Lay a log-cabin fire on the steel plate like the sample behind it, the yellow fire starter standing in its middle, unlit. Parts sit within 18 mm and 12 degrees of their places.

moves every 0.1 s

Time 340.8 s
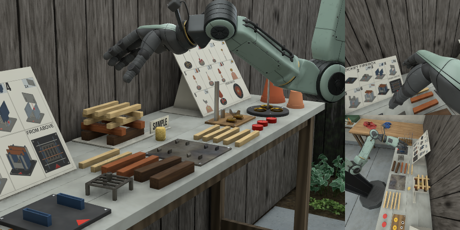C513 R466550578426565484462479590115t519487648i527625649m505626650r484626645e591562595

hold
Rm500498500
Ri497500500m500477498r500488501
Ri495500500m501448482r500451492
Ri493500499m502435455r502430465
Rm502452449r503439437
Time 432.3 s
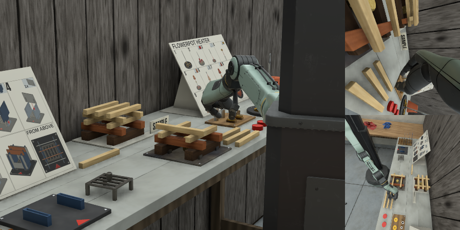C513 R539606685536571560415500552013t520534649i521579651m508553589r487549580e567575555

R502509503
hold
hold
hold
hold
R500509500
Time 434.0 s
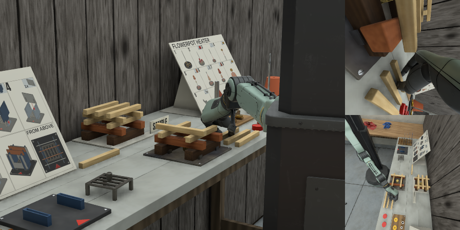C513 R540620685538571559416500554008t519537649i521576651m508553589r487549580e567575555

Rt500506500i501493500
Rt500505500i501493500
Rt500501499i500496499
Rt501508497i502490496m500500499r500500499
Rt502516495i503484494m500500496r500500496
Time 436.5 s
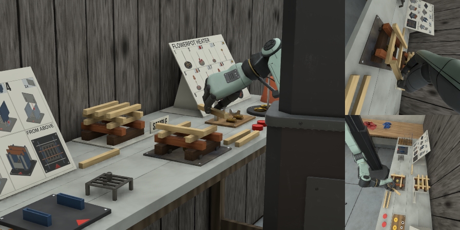C513 R528595666471570565409501458002t519542648i523570650m508554576r487551567e576571562

R489493486499480500500
R488493485500480500500
R487494485500481500500t504520493
R487496485499481500500
R488497486499482500500
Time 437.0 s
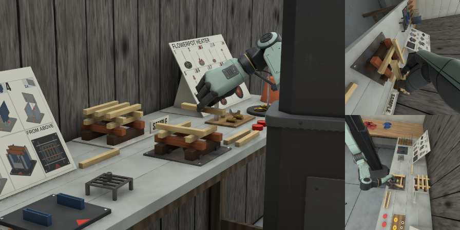C513 R520592657449570550430500428001t519542648i523570650m508554576r487551567e575565569

R489500488499484500500
R492503491499487500500
R495506494499492500500t504517495i501483494
R498507497500496500500t504511497i500489496
R499503499500499500500t504509498i500491497
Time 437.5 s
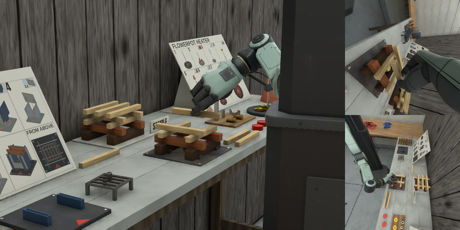C513 R516594652440571538446500416002t520541648i522570650m508554576r487551567e573561574

hold
Rt501509497
hold
R501503501500499500500
R501507502501497500500
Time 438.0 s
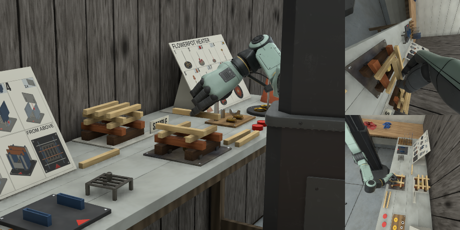C513 R516595652440570538447500415003t521540648i521571650m508554576r487551567e572561574

R501510503501496500500
R501513502
R501513501500499500500
R501510500
R500506499
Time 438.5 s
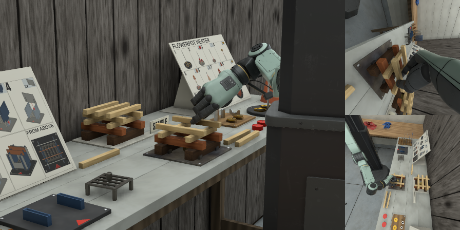C513 R516601653438570536450500413003t521540648i521571650m508554576r487551567e572559576

R500503499
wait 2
Rt500505499i500495499
Rt501500500i500499500
Rt500499500i500501500
hold
Rt500499500i500501500
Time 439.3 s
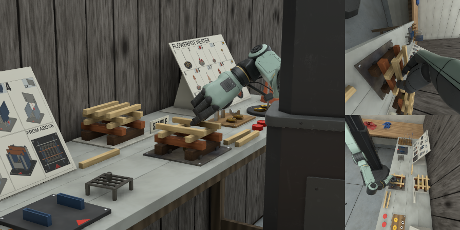C513 R516602653438570536450500413005t520539649i521573651m508554576r487551567e572559576

Rt500499500i500501500
Rt500495500i499505500m500500501r500500501
Rt500495500i499506499m500501504r500498506
Rm500498508
Rt500499500i500502500m500496507r500499506
R500497500t499500500m500499507r500499507
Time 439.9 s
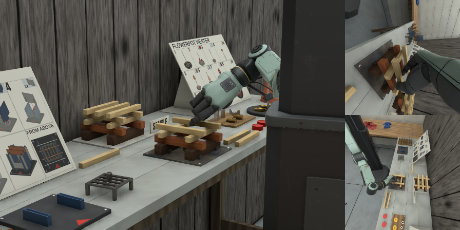C513 R516602653438570536450500413012t520534649i520579650m508552583r487549573e572559576

R500492500r500499506
R502486501500503500500m500502504
R504480503500508500500r500500502
R507481505500513500500m499500502
R509488507500516500500m499500502
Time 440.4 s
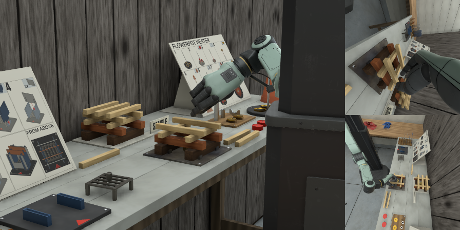C513 R518594655443570543440501420013t519534649i521578650m508553588r487548580e574562573

R511496508500518501500
R511500509500519501500m500500501
R511501509500518500500
R511502509500518500500
R511503509500519500500
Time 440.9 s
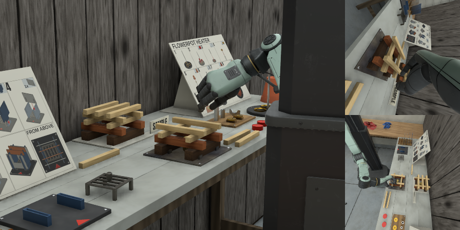C513 R525593660461571559417500445013t519534649i521578650m508553589r487548580e576570563

R511503509501519500500
R511503509501518500500
R510504509500518500500
R510504510500518500500
R510504510500519500500
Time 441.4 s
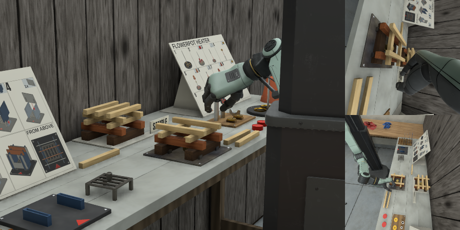C513 R532595666484571569403500477013t519534649i521578650m508553589r487548580e576575555

R510505509501519500500
R510505509501518500500
R510506510500518500500
R510506511500518500500
R509507510501518500500
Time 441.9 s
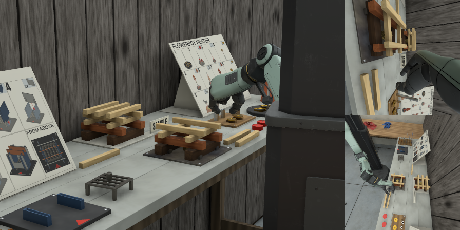C513 R538598671506571570400500509013t519534649i521578650m508553589r487548580e574578550

R509507510501519499500
R510508510500519499500
R510509511500518500500
R509510511500517500500
R508510509500515500500
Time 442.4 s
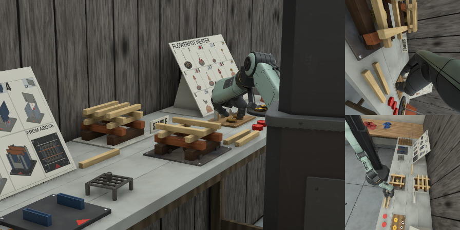C513 R545602677530571564410499543013t519534649i521578650m508553589r487548580e571579549

R506510506500512499500
R503511503500507499500
R501508502
R501504501500501500500
hold
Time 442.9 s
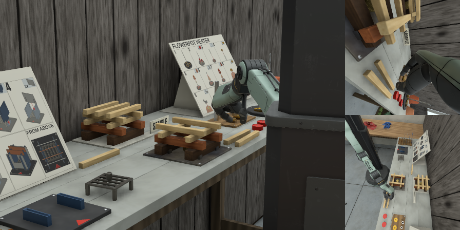C513 R548607679540571558417500556013t519534649i521578650m508553589r487548580e570578549

hold
R500509499
R500518499501500500500
R500523499
R500523499
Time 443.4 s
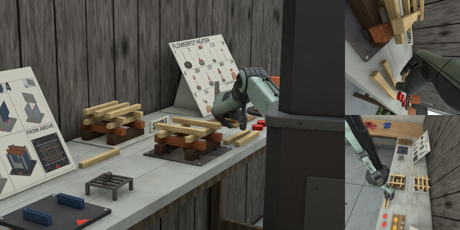C513 R548614679540571559417500556013t519534649i521578650m508553589r487548580e570579548

R500519499
R500513500
R500506500
hold
hold
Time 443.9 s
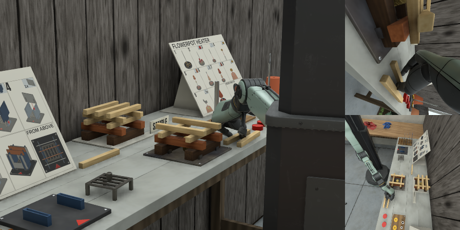C513 R548620679540570559417499556013t519534649i521578650m508553589r487548580e570579547

Rt500503500i500496500
Rt500505500i500494500
hold
Rt500504500i501493500
Rt500504500i501493500
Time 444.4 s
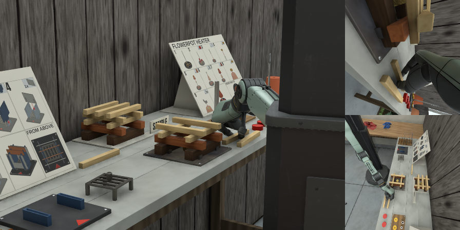C513 R548620679540570559417499556005t520539649i521572651m508553590r487548580e570579547

Rt500504500i501493500
Rt500504499i501494498
Rt501511496i502487495m500500497r500500497
Rt502518494i503482493m500500496r500500496
Rt501511497i502489496
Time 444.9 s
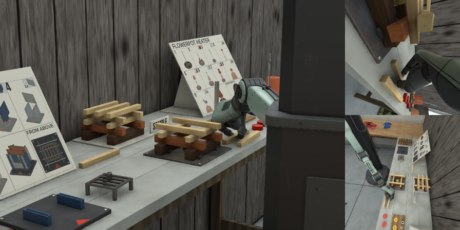C513 R548620679540570559417499556002t519540648i521570651m508553586r487549577e570579547

R500498500t501509497m500500496r500500496
R500492500t501508498i501491497m500500496
R498480498r500500497
R495467493m500500496r500501497
R490459485500499499500r500501497
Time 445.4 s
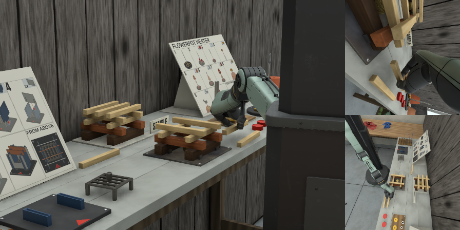C513 R546609677539570559417499556003t519539649i521570650m508553581r487549572e570580547

R485457478t502510497m500500496r500501497
R480460472t502513496i502489496m500500497r500501497
R477464468499499500500t502515495i502487495m500500497
R474472463t502516495i503484494m500501497r500501498
R471484459500499500500t502517495i503482494r499502499
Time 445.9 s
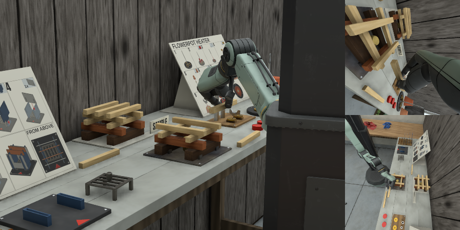C513 R534590659538570560416500554002t520541648i522570650m508554576r487551568e567582540

R470492457t502519494i503480493
R470496456
R472497460499500500500
R477498468
R484502478
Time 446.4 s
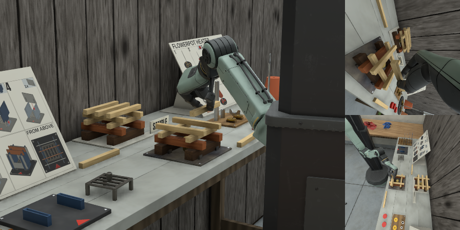C513 R519588639538570560416500554002t519541648i521570650m508554576r486552568e565586528

R491506488
R497507495t503516495i503484494
R499504499t502510497i502490496r500500499
R499501500t502508498i501492497
hold
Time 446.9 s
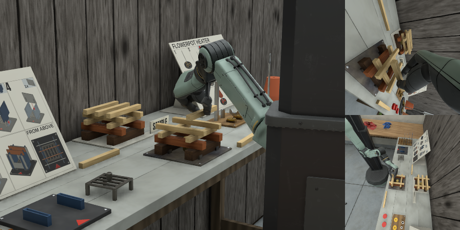C513 R518590637538571560416500554003t520540648i522570650m508554576r486552567e565586526

hold
R500506500
R501512500500501500500
R501513500
R500512499
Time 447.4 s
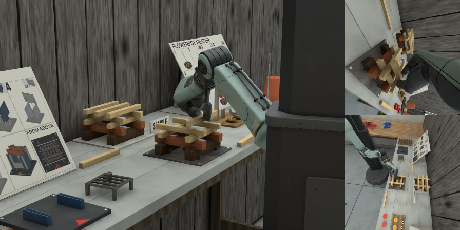C513 R518594637539571559416500555003t520540648i521570650m508554576r486552567e566587525

R500511499
R500508500
R500504500
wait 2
Rt501506498i501493498
Rt500502499i500498499
Rt500499500i500501500
